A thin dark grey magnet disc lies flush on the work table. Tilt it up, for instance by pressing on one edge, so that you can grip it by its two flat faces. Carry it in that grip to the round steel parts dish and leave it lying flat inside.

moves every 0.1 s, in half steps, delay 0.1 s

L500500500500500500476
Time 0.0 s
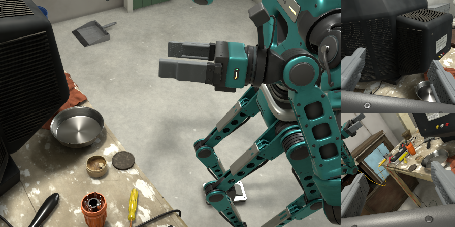C544 R472616495500507400408539502094e541638555 L503584370401507514515529594094e596637336

L495510502501500496500
L487528506503498493500
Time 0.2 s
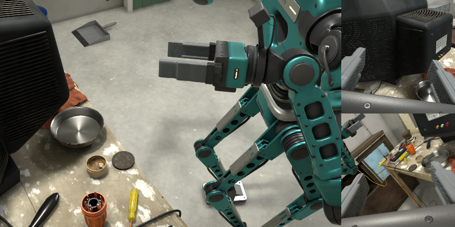C544 R472616495500507400408539502094e541638555 L503584370401507514516529594094e596637336

L478556511505496487500
L475586518508494480500
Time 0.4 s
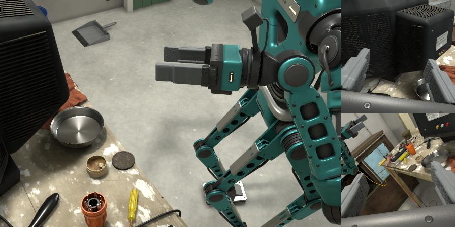C544 R472616495500507400408539502094e541638555 L501588371401511513516527595077e595638336

L476606523509494473500
L480618524509494471500
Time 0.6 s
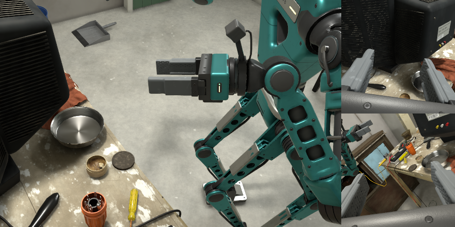C544 R472616495500507400408539502094e541638555 L498599373402519511516522596070e595640338

L485620522509494471500
L488622523510494470500
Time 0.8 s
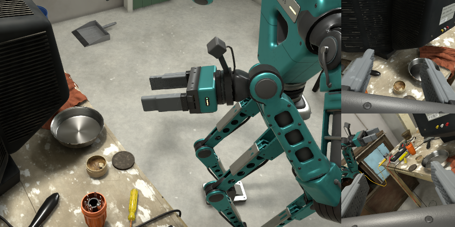C544 R472616495500507400408539502094e541638555 L496612376405529510515517597070e596644341

L491620522512492470500
L491620522511492472500
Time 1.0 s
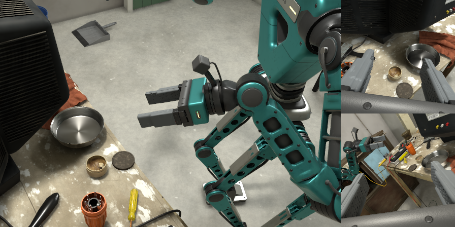C544 R472616495500507400408539502094e541638555 L494626378409539509515511598070e597648345

L492612520509494473500
L493598519508496475500
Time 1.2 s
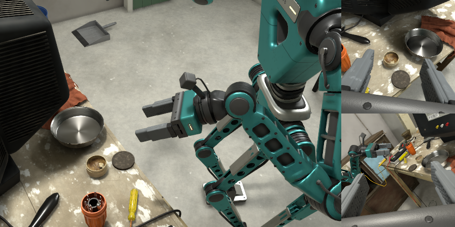C544 R472616495500507400408539502094e541638555 L493639381413548508513506599070e598652349

L492576514506496481500
L494550510504496489500
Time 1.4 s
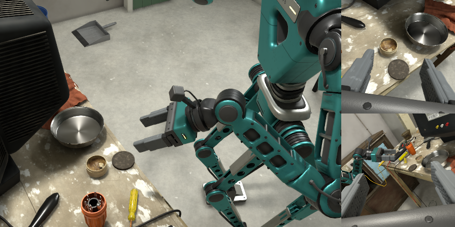C544 R472616495500507400408539502094e541638555 L493650383417556508511502599070e597654352

L496526505502498494500
L499510502501500496500
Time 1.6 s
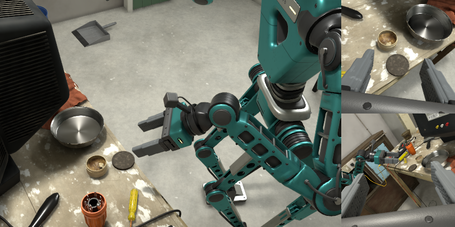C544 R472616495500507400408539502094e541638555 L492654384419559508510500599070e597656355

hold
hold
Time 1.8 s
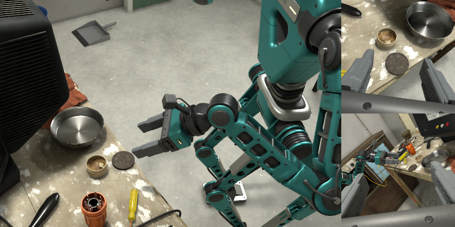C544 R472616495500507400408539502094e541638555 L492655384420559508510500599070e597656355

L493508501
L483520504
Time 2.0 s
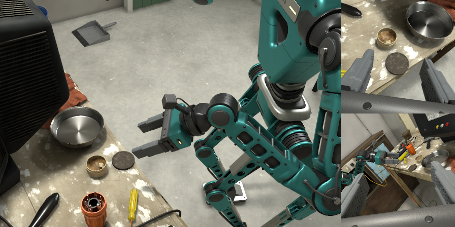C544 R472616495500507400408539502094e541638555 L492655384420559508510500599070e597656355

L475534507
L470544510
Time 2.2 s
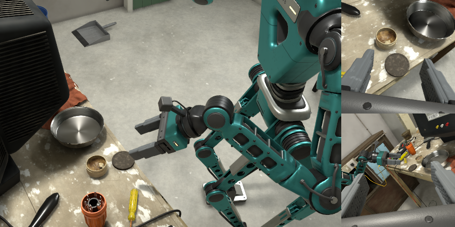C544 R472616495500507400408539502094e541638555 L489658384420559508510500599070e596656356

L471550508
L474550507
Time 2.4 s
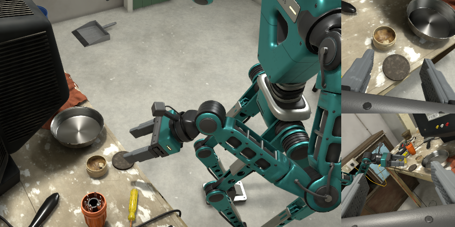C544 R472616495500507400408539502094e541638555 L486663385420559508510500599070e595658358

L480548507
L485544505
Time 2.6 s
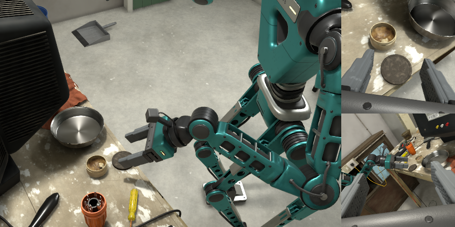C544 R472616495500507400408539502094e541638555 L483669386420559508510500599070e594659360

L490538503
L493530501
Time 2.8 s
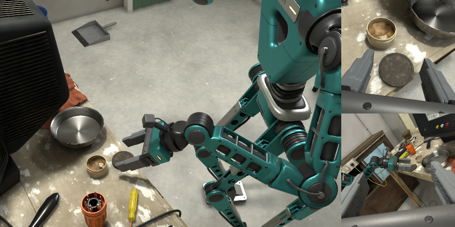C544 R472616495500507400408539502094e541638555 L482674386420559508510500599070e594660362

L496520500
L498512499
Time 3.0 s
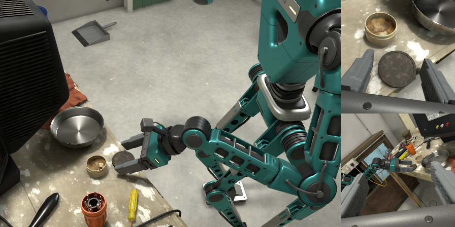C544 R472616495500507400408539502094e541638555 L481677387420559508510500599070e594661363

L500508500
hold
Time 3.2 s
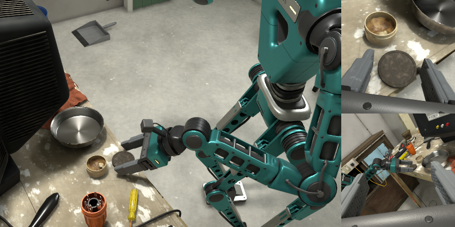C544 R472616495500507400408539502094e541638555 L481677387419559508510500599070e594661363

hold
L497508501
L496508500501500498483
hold
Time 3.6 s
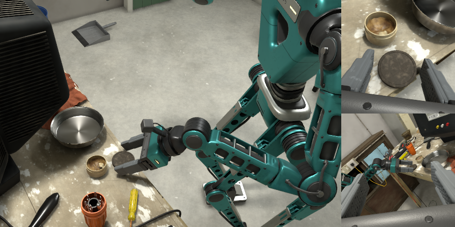C544 R472616495500507400408539502094e541638555 L481677387419559508510500599070e594661363

hold
hold
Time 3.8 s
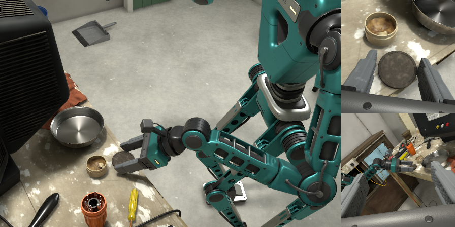C544 R472616495500507400408539502094e541638555 L481677387419559508510500599058e594661363

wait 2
L497508501499500497493
L499504502497504497504
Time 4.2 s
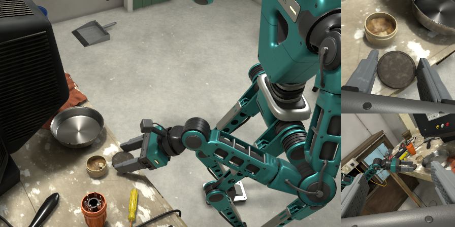C544 R472616495500507400408539502094e541638555 L480677387419558508510500599058e594661363

L499500502491508494500e488488480
L501498503484514491500
